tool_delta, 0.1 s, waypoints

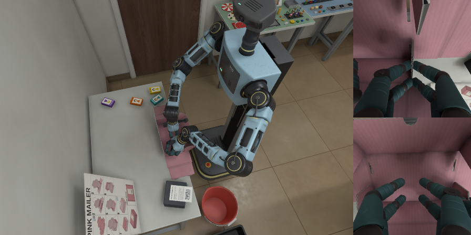R -35 1147 603, -1 100 0, 23 0 -97, 25, tips 19 -20 131, 19 21 131, -19 21 131, -19 -20 131. L -52 1147 479, -50 86 -11, 23 0 -97, 0, tips 18 6 130, 19 -6 131, -19 -4 129, -19 5 130. Base. Camera 2016, -1 85 53, 100 1 0

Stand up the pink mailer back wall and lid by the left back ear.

R503494461500488500501t500499500i500500500m500500500r500500500 L503501506499503501500t501473482i499541464m500537468r500463469 B500500500
